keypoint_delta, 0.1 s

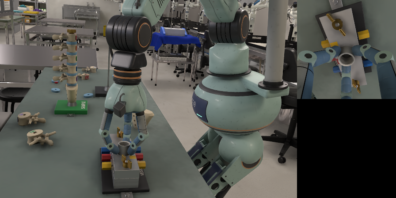R -32 309 592, 1 100 -5, -83 4 56, 22, tips 0 -20 147, 17 9 146, -16 9 146. Base. Camera 378, 2 31 95, 100 -8 0

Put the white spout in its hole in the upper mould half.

R501501494486502517510498501t500509496i489494495m512494495 B500500500
